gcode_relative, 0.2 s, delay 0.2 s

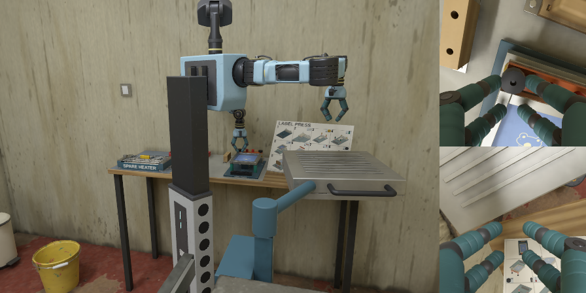R 387 -386 1216, 0 0 -100, -35 94 0, 21, tips 19 -18 131, 19 18 131, -19 18 131, -19 -18 131. L 412 248 946, 0 0 -100, 82 -58 0, 22, tips 19 20 131, 19 -19 131, -19 -14 131, -19 13 130. Base. Camera -789 -1119 1426, 59 77 -25, 79 -61 -2

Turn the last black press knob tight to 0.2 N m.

T1 G91 G1 X0.0 Y0.0 Z0.0 A0.0 B0.0 C0.0 S20.1
T2 G91 G1 X-0.6 Y7.0 Z-0.4 A-0.2 B0.0 C-23.8 S3.0
T2 M100 (thumb) -0.8 -0.5 -0.9
T2 M100 (index) 0.0 0.7 -2.4
T2 M100 (middle) 0.0 -0.4 2.8
T2 M100 (ring) 0.0 0.6 2.7
